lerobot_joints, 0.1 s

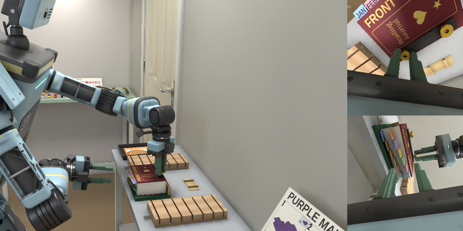R joints 52 12 -101 109 -54 -95 -1, 358 43 73, 98 15 -14, 14 3 99, 36. L joints 86 9 -71 72 62 -95 18, 546 33 89, 0 -1 -100, 63 78 0, 19. Torso joints 453. Base. Camera 411 -1245 665, 13 95 -27, 99 -12 4
{"right_j1.pos": 51.6, "right_j2.pos": 11.7, "right_j3.pos": -101.3, "right_j4.pos": 109.5, "right_j5.pos": -54.1, "right_j6.pos": -94.8, "right_j7.pos": -1.2, "right_grip.pos": 33, "left_j1.pos": 86.5, "left_j2.pos": 9.3, "left_j3.pos": -70.7, "left_j4.pos": 71.7, "left_j5.pos": 62.4, "left_j6.pos": -95.1, "left_j7.pos": 17.8, "left_grip.pos": 17, "t1.pos": 453.0, "forward.pos": 0.0, "left.pos": 0.0, "turn_left.pos": 0.0}

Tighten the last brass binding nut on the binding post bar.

{"right_j1.pos": 51.5, "right_j2.pos": 11.7, "right_j3.pos": -101.4, "right_j4.pos": 109.3, "right_j5.pos": -54.0, "right_j6.pos": -94.7, "right_j7.pos": -1.0, "right_grip.pos": 33, "left_j1.pos": 88.2, "left_j2.pos": 9.7, "left_j3.pos": -73.8, "left_j4.pos": 71.3, "left_j5.pos": 65.3, "left_j6.pos": -93.3, "left_j7.pos": -9.3, "left_grip.pos": 0, "t1.pos": 453.7, "forward.pos": -0.1, "left.pos": 0.1, "turn_left.pos": 0.0}
